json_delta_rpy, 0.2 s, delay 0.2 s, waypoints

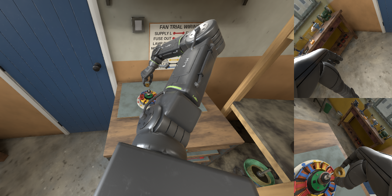R 213 -611 1014, 0 0 -100, 68 74 0, 14, tips 12 21 104, 13 56 106, 5 38 52, -9 35 47, -18 35 43. L 504 262 1066, 0 0 -100, -100 0 0, 81, tips 13 10 103, 18 -89 104, 3 -90 105, -11 -90 102, -24 -88 86. Base. Head -75 43. Camera 73 -81 1405, 19 -71 -68, -97 -26 0

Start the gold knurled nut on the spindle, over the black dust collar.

{"right": {"position": {"x": -12.3, "y": 1.2, "z": -13.0}, "rotation": {"roll": 0.2, "pitch": 0.4, "yaw": 1.6}, "grip": 0.00, "thumb": {"thumb_x": 0.6, "thumb_y": 12.5, "thumb_z": -2.9}, "index": {"index_x": 1.7, "index_y": -12.9, "index_z": -4.0}, "middle": {"middle_x": 0.0, "middle_y": -0.9, "middle_z": 0.9}, "ring": {"ring_x": -0.2, "ring_y": 0.2, "ring_z": -0.1}, "little": {"little_x": 0.6, "little_y": -0.9, "little_z": 0.7}}, "left": {"position": {"x": 0.4, "y": -0.1, "z": 0.8}, "rotation": {"roll": 0.0, "pitch": -0.1, "yaw": 0.0}}, "base": {"forward": -0.5, "left": 0.5, "turn_left": 0.0}, "head": {"pan": 0.9, "tilt": 0.0}}
